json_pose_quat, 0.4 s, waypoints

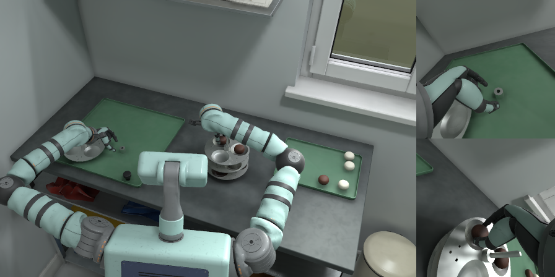R 633 -92 118, 0 0 -100, 92 -39 0, 17, tips 13 18 105, 13 57 105, 6 37 55. L 618 322 54, 6 -47 -88, -99 -13 0, 27, tips 13 -12 104, 12 -67 106, 5 -36 62. Base. Camera -476 -177 1155, 73 9 -68, 12 -99 0
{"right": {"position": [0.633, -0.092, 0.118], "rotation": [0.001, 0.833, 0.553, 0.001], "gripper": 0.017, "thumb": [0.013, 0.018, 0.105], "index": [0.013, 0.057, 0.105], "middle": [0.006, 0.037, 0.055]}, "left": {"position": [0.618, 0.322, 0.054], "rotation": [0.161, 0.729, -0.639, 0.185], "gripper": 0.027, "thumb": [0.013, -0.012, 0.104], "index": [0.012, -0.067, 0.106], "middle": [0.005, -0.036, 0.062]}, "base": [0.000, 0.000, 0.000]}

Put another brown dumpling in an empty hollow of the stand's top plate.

{"right": {"rotation": [0.002, 0.836, 0.549, 0.001], "gripper": 0.016}, "left": {"thumb": [0.012, -0.011, 0.104], "middle": [0.005, -0.037, 0.062]}, "base": [0.000, -0.001, 0.000]}
